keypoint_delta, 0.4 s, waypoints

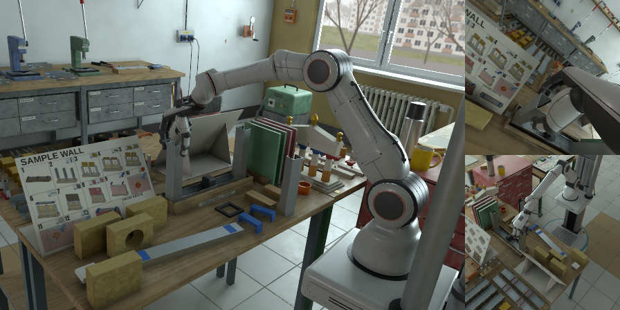R -161 516 1339, 0 100 0, -72 0 70, 65, tips 21 23 176, 34 110 178, 9 109 178, -14 57 93, -30 56 84. Base. Camera 759, 3 36 93, 100 -9 0

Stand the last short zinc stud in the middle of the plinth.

R516423501509500500495501499t500499500i500500500m500500500r500500501l500500500
